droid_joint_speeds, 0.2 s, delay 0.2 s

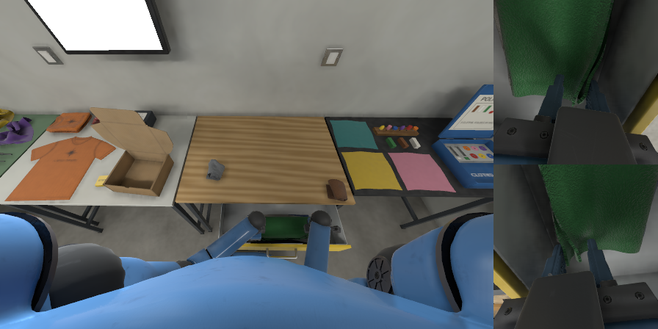R joints 23 -19 101 -8 -82 -111, 280 -331 696, -4 -13 -99, 100 -1 -4, 34. L joints -51 -3 87 1 -85 -39, 279 -40 693, -4 1 -100, -100 0 4, 34. Torso joints 688. Base. Head 0 56. Camera 102 0 1601, 56 0 -83, 0 -100 0

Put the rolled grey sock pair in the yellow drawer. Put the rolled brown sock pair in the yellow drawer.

[-0.06, -0.09, 0.24, -0.07, -0.11, 0.04, 0.64, -0.04, -0.05, 0.24, 0.00, -0.18, 0.04, 0.64, 0.000, 0.000, 0.000, 0.00, 0.00, 0.00]
